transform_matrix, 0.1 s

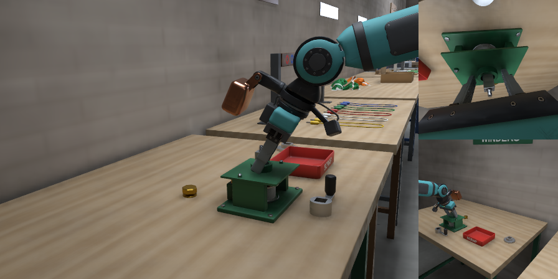R 679 -139 87, 47 -10 -88, 22 98 0, 58. Camera 678 568 302, 15 -96 -23, -99 -14 -5
matrix: -0.854 0.221 0.470 0.679 0.195 0.975 -0.105 -0.139 -0.482 0.002 -0.876 0.087; gripper: 0.058

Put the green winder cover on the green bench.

matrix: -0.855 0.221 0.470 0.679 0.194 0.975 -0.105 -0.139 -0.481 0.002 -0.877 0.087; gripper: 0.018
